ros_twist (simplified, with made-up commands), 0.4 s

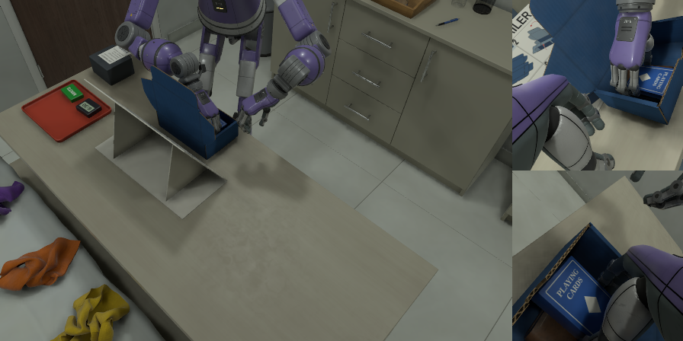R 530 91 38, 18 -10 -98, 46 89 0, 61, tips 15 9 124, 21 85 125, 4 84 125, -12 83 122. L 561 262 137, 1 0 -100, -44 90 0, 32, tips 15 -23 124, 21 -70 125, 4 -71 125, -13 -71 122. Base. Camera 1538 476 1121, -62 -13 -77, -23 97 3

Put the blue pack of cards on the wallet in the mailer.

right_twist: {linear: {x: 0.044, y: -0.029, z: 0.006}, angular: {x: 0.00, y: 0.00, z: 0.00}}
right_gripper: {position: 0.046}
right_thumb: {thumb_x: 0.000, thumb_y: 0.000, thumb_z: 0.000}
right_index: {index_x: 0.000, index_y: 0.000, index_z: 0.000}
right_middle: {middle_x: 0.000, middle_y: 0.000, middle_z: 0.000}
right_ring: {ring_x: 0.000, ring_y: 0.000, ring_z: 0.000}
left_twist: {linear: {x: 0.000, y: 0.000, z: 0.000}, angular: {x: 0.00, y: 0.00, z: 0.00}}
left_gripper: {position: 0.032}
left_thumb: {thumb_x: 0.000, thumb_y: 0.000, thumb_z: 0.000}
left_index: {index_x: 0.000, index_y: 0.000, index_z: 0.000}
left_middle: {middle_x: 0.000, middle_y: 0.000, middle_z: 0.000}
left_ring: {ring_x: 0.000, ring_y: 0.000, ring_z: 0.000}
cmd_vel: {linear: {x: 0.000, y: 0.000}, angular: {z: 0.000}}
